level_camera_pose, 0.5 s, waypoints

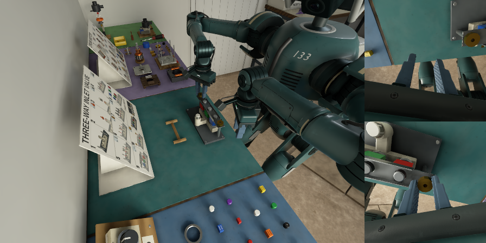R 72 519 688, 0 100 0, -75 0 67, 24. L 182 486 429, 0 100 0, 2 0 100, 33. Base. Camera 617, -2 71 70, 100 3 0
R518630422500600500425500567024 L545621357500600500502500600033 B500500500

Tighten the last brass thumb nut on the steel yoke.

R518630422500600500526500597016
